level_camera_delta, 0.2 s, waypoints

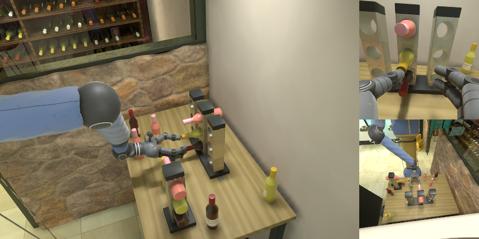R -66 853 920, 94 19 30, 30 0 -95, 60, tips 0 -42 177, 15 40 178, -15 40 178. Base. Camera 1010, -5 61 79, 100 8 0

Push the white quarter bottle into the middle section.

R506499502500500500501t500500500i500500500m500500500 B500500500
